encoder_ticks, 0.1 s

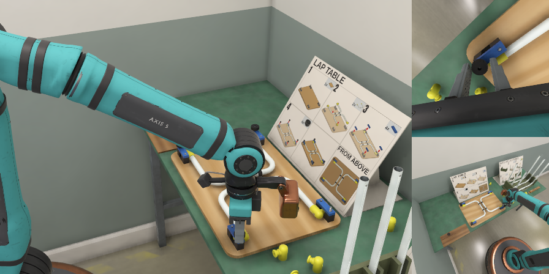R joints 22 0 122 0 58 9, 559 -200 762, 0 0 -100, 51 86 -1, 33. Camera 138 -903 1546, 36 76 -54, 90 -44 -1
2296,2045,3433,2045,2713,2153,33

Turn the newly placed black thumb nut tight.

2296,2045,3433,2045,2711,1686,33
